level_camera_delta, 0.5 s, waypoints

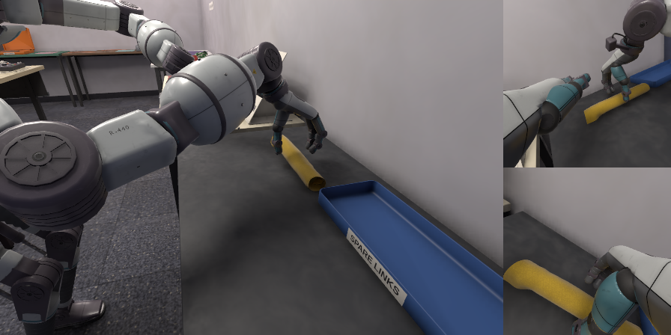R 122 304 672, -1 100 0, 97 1 23, 74, tips 22 10 153, 29 105 155, 6 105 155. L -68 260 820, 30 89 -35, -95 32 -2, 35, tips 73 -128 92, 37 -177 120, 6 -189 126. Base. Camera 1157, 0 48 87, 100 1 0

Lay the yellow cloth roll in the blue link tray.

R500528502500499500484t500507500i500490500m500490500 L500500500500501500499t500500500i500500500m500500501 B500500500
